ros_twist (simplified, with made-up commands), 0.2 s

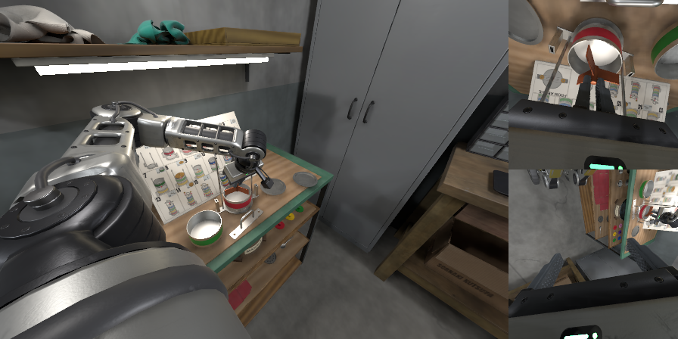R 222 -260 1268, 11 52 -85, -13 85 50, 110. L 351 442 978, 5 47 -88, -100 8 -1, 11. Base. Head 49 35. Camera 98 66 1353, 54 61 -58, 75 -66 0

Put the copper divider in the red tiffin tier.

right_twist: {linear: {x: 0.000, y: 0.000, z: 0.000}, angular: {x: 0.00, y: 0.00, z: 0.00}}
right_gripper: {position: 0.110}
left_twist: {linear: {x: 0.005, y: 0.030, z: -0.059}, angular: {x: 0.00, y: 0.00, z: 0.00}}
left_gripper: {position: 0.000}
cmd_vel: {linear: {x: 0.000, y: 0.000}, angular: {z: 0.00}}
head: {pan: 0.00, tilt: 0.00}
